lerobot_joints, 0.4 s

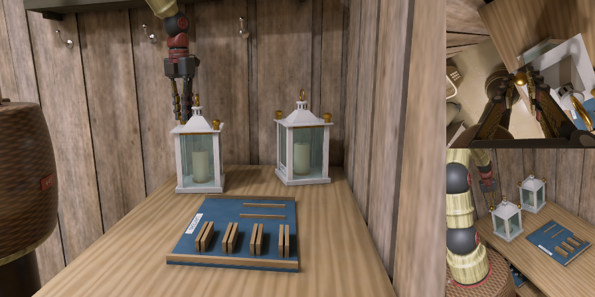R joints -36 21 31 90 0 38 158, 496 336 227, 0 0 -100, 84 -54 0, 23. Torso joints 412. Base. Camera 636 -793 365, -1 97 -22, 100 0 -4
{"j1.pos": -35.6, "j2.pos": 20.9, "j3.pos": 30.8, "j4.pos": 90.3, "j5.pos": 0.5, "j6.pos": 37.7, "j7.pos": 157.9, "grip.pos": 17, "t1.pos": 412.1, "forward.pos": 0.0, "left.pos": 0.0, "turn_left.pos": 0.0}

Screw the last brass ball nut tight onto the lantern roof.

{"j1.pos": -35.6, "j2.pos": 20.9, "j3.pos": 30.8, "j4.pos": 90.3, "j5.pos": 0.4, "j6.pos": 37.8, "j7.pos": 165.0, "grip.pos": 26, "t1.pos": 412.1, "forward.pos": -0.1, "left.pos": -0.2, "turn_left.pos": 0.0}
